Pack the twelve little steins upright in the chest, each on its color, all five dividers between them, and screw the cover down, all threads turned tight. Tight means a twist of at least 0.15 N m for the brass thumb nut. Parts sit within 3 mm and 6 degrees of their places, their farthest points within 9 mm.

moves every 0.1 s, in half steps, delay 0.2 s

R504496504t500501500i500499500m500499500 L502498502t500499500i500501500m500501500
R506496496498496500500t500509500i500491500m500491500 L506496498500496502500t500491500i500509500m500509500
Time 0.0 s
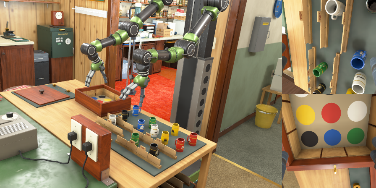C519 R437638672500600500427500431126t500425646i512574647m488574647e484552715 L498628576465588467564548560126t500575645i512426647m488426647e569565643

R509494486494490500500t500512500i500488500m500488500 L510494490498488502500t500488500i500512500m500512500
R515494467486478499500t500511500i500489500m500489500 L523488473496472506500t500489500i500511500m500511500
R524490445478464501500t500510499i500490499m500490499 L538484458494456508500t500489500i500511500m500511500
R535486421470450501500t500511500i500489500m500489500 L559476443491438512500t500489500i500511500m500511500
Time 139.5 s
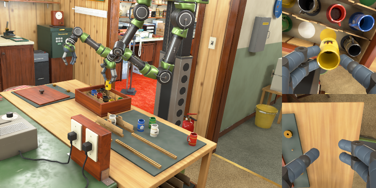C519 R374628748500600500563500578030t500476646i512523647m488523647e462611769 L457633671500600500419500559026t500523645i512478646m488480646e546618678

hold
hold
L502512500500502498500
L502532500498502496500
L502556500
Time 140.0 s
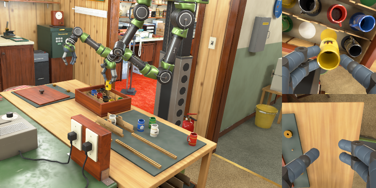C519 R374628748500600500563500578030t500476646i512523647m488523647e462611769 L457633671500600500419500559026t500523645i512478646m488480646e546618678

L504570500
L504574500
L504568500
L502550500
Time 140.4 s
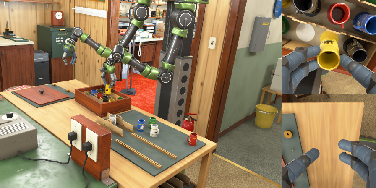C519 R374628748500600500563500578030t500476646i512523647m488523647e462611769 L457643671502600499420502560026t500523645i512478646m488480646e550619679

L504532500t500491498i500508498m500508498
L502514500t500497499i500503499m500503499
L502506500t500501500i500499500m500499500
Lt500502500i500498500m500498500
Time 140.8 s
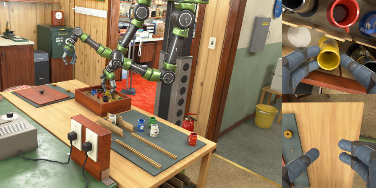C519 R374628748500600500563500578030t500476646i512523647m488523647e462611769 L457652671502600499420502560027t500523645i512478646m488480646e552619679

Lt500503500i500497500m500497500
Lt500504500i500496500m500496500
Lt500503500
Lt500501500m500496500
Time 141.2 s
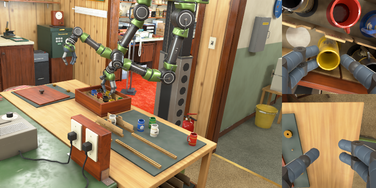C519 R374628748500600500563500578030t500476646i512523647m488523647e462611769 L457653671502600499420502560034t500527645i512475646m488477647e552619679

Lt500501500m500497500
Li500499500
hold
Lm500499500
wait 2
L504482500
L504462498
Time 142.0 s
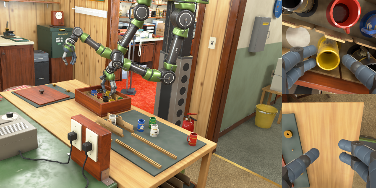C519 R374628748500600500563500578030t500476646i512523647m488523647e462611769 L457653671502600499420502560039t500529645i512472646m488472647e552619679

L508432490
L515414479500498500500t500503500i500497500m500497500
L528424463500490500500
L536448450500482500500
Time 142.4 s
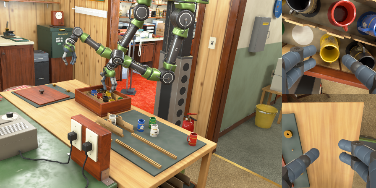C519 R374628748500600500563500578030t500476646i512523647m488523647e462611769 L458643670501600499420501559041t500529645i512472646m488472647e550619678

L551476428500476500500
L562490411500472500500
L572498399500468500500
L575498395500468500500
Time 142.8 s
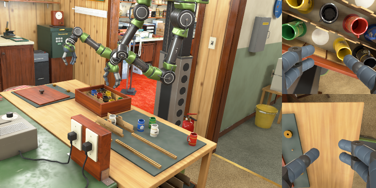C519 R374628748500600500563500578030t500476646i512523647m488523647e462611769 L466636658501600500412501548045t500532645i512470646m488469647e553619677

L575500393500468500500
L575500391498468500500
L575500391498466498500
L577500391498466498500
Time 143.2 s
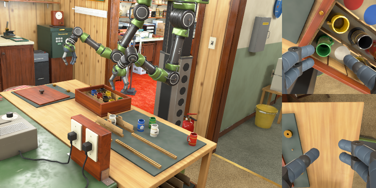C519 R374628748500600500563500578030t500476646i512523647m488523647e462611769 L478636639500600501405500530045t500532645i512469646m488469647e558620677

L575500391498468500500
L575500391498468500500
L575500391498468500500
L575500391498468500500
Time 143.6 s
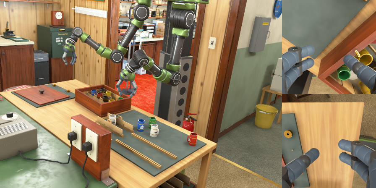C519 R374628748500600500563500578030t500476646i512523647m488523647e462611769 L491636619500600501400500510045t500532645i512469646m488469647e559620675

L575498391498468500500
L575498391498468500500
L575498391498466500500
L575500391498466500500
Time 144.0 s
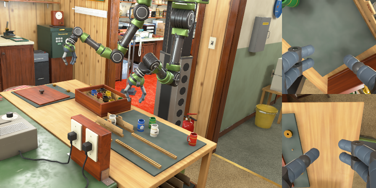C519 R374628748500600500563500578030t500476646i512523647m488523647e462611769 L504636599500600501401500489045t500532645i512469646m488469647e558619669

L575500391500468498500
L575500393500468498500
L570498399498470500500
L566500407498470500500
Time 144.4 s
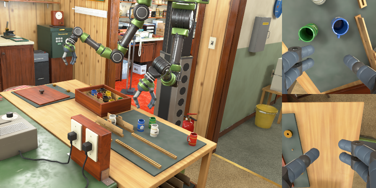C519 R374628748500600500563500578030t500476646i512523647m488523647e462611769 L517636579500600501405500469045t500532645i512469646m488469647e558617658

L555510424498476500500
L543520440498480500500
L526532463
L515536481
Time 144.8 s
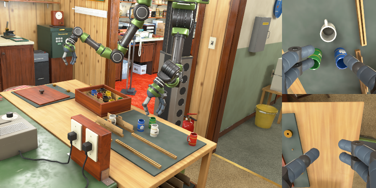C519 R374628747500600500563500578030t500476646i512523647m488523647e462611769 L527638564500600501411500454045t500532645i512469646m488469647e559614650

L506528494
hold
hold
hold
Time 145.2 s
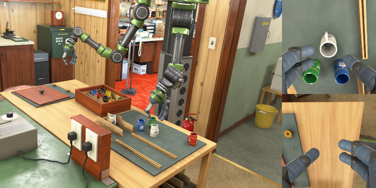C519 R374628748500600500563500578030t500476646i512523647m488523647e462611769 L529643561500600500412500453045t500532645i512469646m488469647e560614650

hold
hold
hold
L500498504
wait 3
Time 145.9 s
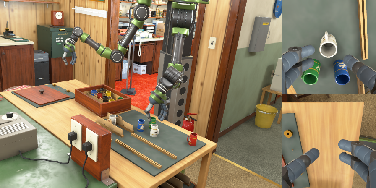C519 R374628748500600500563500578030t500476646i512523647m488523647e462611769 L529643561500600500412500453045t500532645i512469646m488469647e560614651

L502508502500504500500
L502520500500510500500
L502534500500512500500
L502540500500512500500
L502540502500508500500
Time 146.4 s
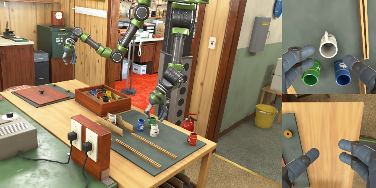C519 R374628748500600500563500578030t500476646i512523647m488523647e462611769 L529646561500600500410500456045t500532645i512469646m488469647e560614651

L500532502t500496500i500504500m500504500
L500520502i500505500m500505500
Lt500496500i500505500m500505500
L502502500t500496500i500505500m500505500
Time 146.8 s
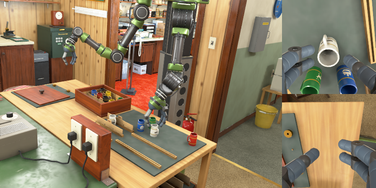C519 R374628747500600500563500578030t500476646i512523647m488523647e462611769 L529652562500600500408500460042t500530645i512471646m488471647e560615652

Lt500496500i500505500m500505500
Lt500496500i500505500m500505500
Lt500496500i500505500m500505500
Lt500501500i500499500m500502500
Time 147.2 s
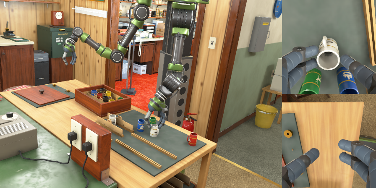C519 R374628748500600500563500578030t500476646i512523647m488523647e462611769 L529653561500600500408500460031t500525645i512477647m488477647e560615652

L500496502t500496499i500503499m500503499
L500482502t500490497i500507498m500507498
L502460502t500488496i500509497m500508497
L502426500t500492498i500507498m500506498
